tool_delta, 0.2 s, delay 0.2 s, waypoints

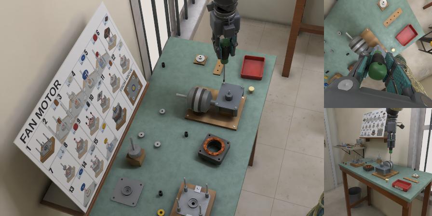R 103 1027 975, 0 100 -2, 98 0 22, 31. Camera 1278, -8 80 59, 100 9 0

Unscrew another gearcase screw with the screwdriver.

R499503500501501595489
